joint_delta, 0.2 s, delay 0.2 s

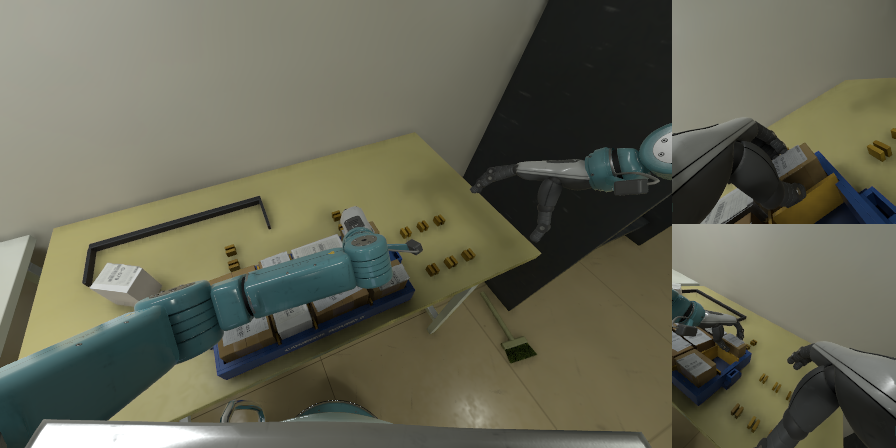R joints 65 73 -66 97 109 -53 -10, 469 -311 217, -19 32 -93, 86 51 0, 96, tips 16 -21 118, 21 115 119, 4 116 120. L joints 44 1 -74 85 -15 -87 99, 507 -49 86, 32 -15 -93, -89 -38 -25, 37, tips 16 -19 125, 21 -71 125, 4 -70 126. Torso joints 362. Base. Head 1 52. Camera 125 1 611, 62 1 -79, 2 -100 0

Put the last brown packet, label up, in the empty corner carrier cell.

Rt499499500i500500500m500501500 L503502505515504487491510t500506500i500493500m500492500 B500500500 E499500
